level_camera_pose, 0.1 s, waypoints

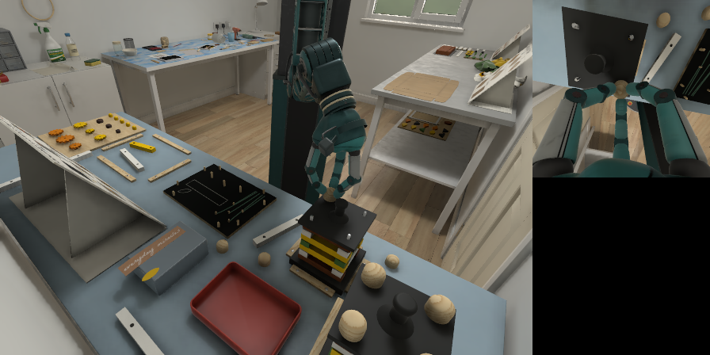R 144 340 446, 1 99 -12, -54 11 84, 18, tips 0 -18 153, 15 8 153, -14 8 153. Base. Camera 501, 2 58 81, 100 -3 0
R536585361501599488446511584018t500500500i500500500m500500500 B500500500

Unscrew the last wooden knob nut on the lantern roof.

R536586361501599488424509565003t500503499i498499500m501500501 B500500501
